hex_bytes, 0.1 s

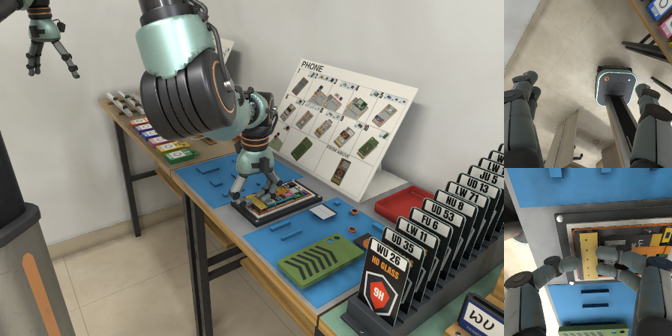R 6 480 743, 0 100 1, 83 -1 55, 19, tips 0 -19 129, 12 17 130, -12 17 130. L -586 255 1110, 0 100 0, 96 0 -29, 126, tips 0 75 145, 12 -74 147, -12 -74 147. Base. Camera 1283, 0 46 89, 100 0 0

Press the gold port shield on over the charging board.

8097F782F800800800F768008008008008008008008008007FE7FC800800800800000800800800800800800800800800800800800
